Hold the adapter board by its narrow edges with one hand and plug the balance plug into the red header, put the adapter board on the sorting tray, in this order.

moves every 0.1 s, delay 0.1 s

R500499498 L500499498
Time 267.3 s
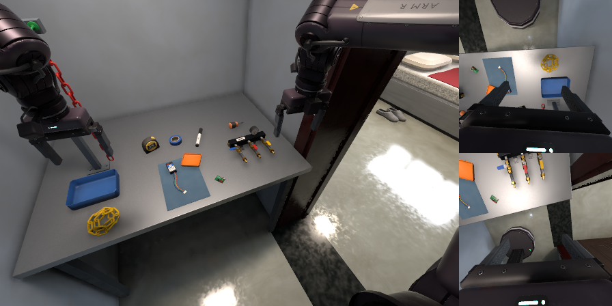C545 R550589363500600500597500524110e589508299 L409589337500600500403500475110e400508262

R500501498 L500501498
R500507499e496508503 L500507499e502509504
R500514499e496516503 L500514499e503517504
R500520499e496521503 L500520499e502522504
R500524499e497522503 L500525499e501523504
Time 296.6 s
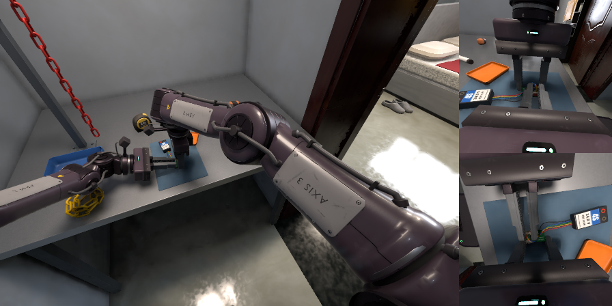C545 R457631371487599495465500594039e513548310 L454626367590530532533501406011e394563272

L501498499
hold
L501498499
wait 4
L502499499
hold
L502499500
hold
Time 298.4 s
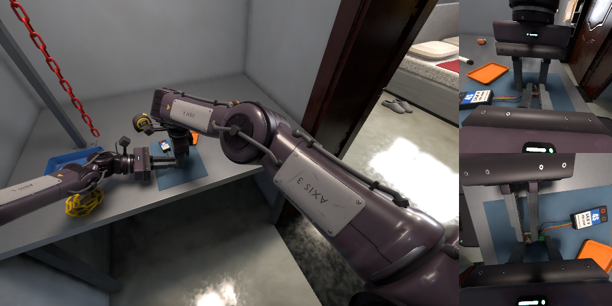C545 R457631371487599495465500594039e513548310 L455625367590530532533501406020e393563272

L500499499
L497498498
L493496496501500500506
L489493494
R503501498501500500510 L485488491500500500513
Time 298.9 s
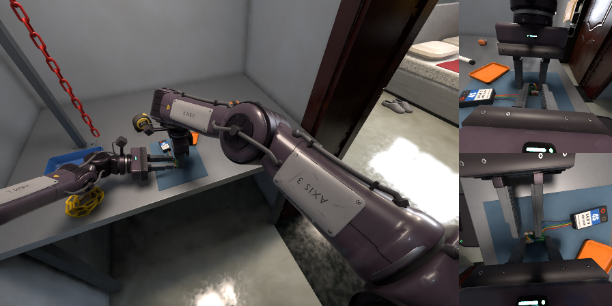C545 R457631371487599495465500594039e513548310 L451624366590530532533502406026e392562271

R503501498501500500506 L482480487
L482472484500500500506
L483465481
R502500497499500501500 L485465481
R502500496497500506500 L489473484
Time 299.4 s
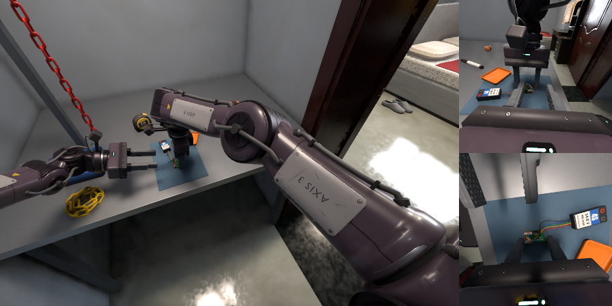C545 R457631370486599494465501594045e513547310 L441609357590530532534502406045e382551260

R500499498496500512500 L494483490
R498499497493500518500
R497498496492500521500 L501498499
R497498496494500518500
R498499497496500512483
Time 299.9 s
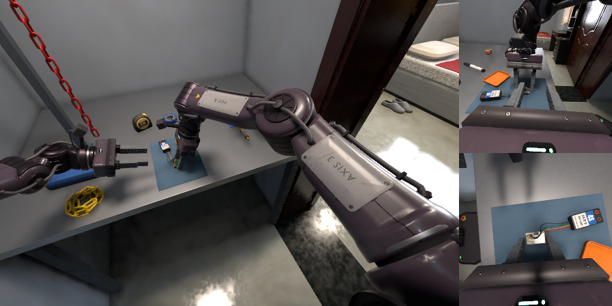C545 R455631370460590485465500594045e527547318 L439605355590530532533501406045e380548256

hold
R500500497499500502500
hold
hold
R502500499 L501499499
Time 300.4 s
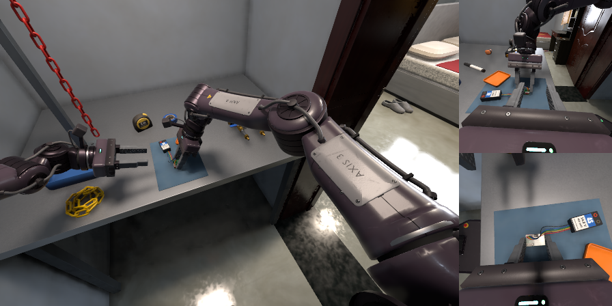C545 R454631369453587482465500594039e533549320 L439605355590530532533501406045e381548257

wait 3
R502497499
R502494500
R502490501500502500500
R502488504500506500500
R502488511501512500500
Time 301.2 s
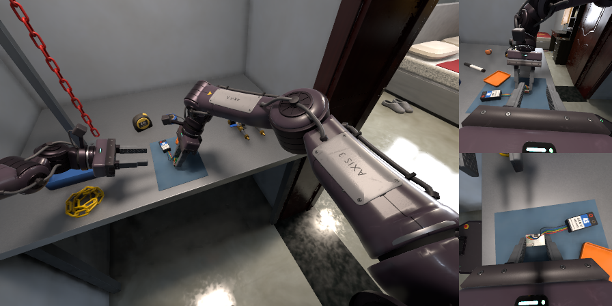C545 R455627371453587484469500595039e534548320 L439605355590530532533501406045e381548256

R502490519500519500500
R502493526500526500500
R503497532500531500500
R504498534501533500500
R503498534501533500500
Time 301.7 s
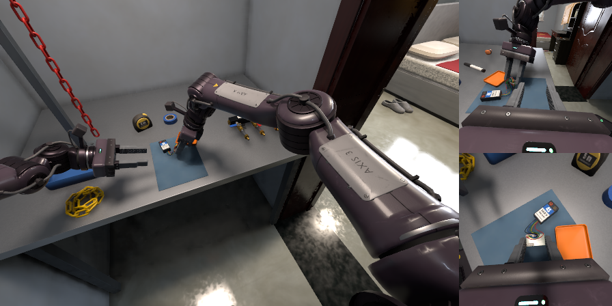C545 R455624386451587509518500598039e536550320 L439605355590530532533501406045e380548256

R504499533501533500500
R504499531501531500500
R504502525501525500500e462510484
R503502517501518500500e463511482
R503499509501511500500e475509487
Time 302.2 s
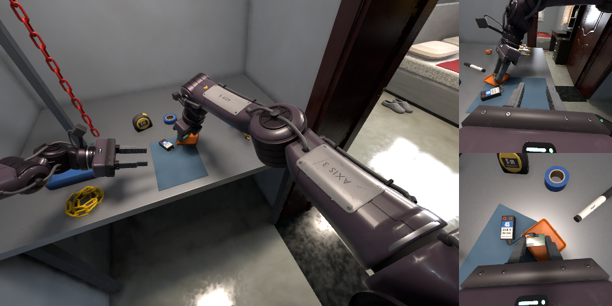C545 R456626403462587531564500577039e521554314 L439605355590530532533501406045e381548256

R502499502501505501500
R503501498
hold
hold
R503499496 L501499499
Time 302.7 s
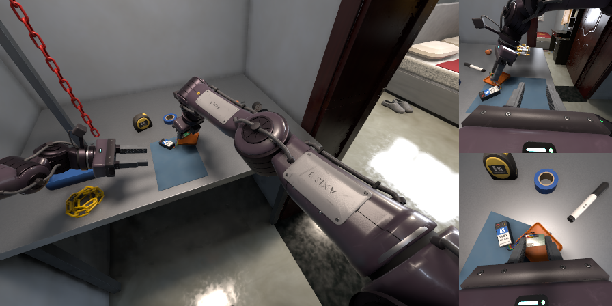C545 R456626404463587534567500574039e519556313 L439605355590530532533501406045e380548256

hold
hold
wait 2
R503500496500497500500
R502502496500494500500
R502504496500493500500
